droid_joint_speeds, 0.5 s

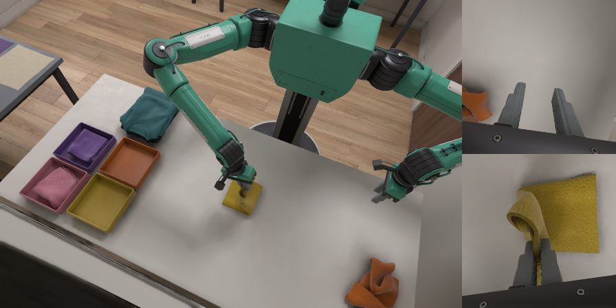R joints 99 32 -115 103 -78 50 -116, 566 -65 103, 0 34 -94, -1 -94 -34, 6. L joints 86 80 -84 128 91 -85 -48, 445 363 193, 9 -10 -99, -99 8 -9, 34. Torso joints 609. Base. Camera 977 18 1049, -47 -17 -86, -40 91 4

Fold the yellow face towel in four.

[-0.14, 0.16, 0.04, 0.01, 0.03, -0.14, -0.21, 0.96, 0.00, 0.00, 0.00, 0.00, 0.00, 0.00, 0.00, 0.69, 0.000, 0.000, 0.000, 0.000]
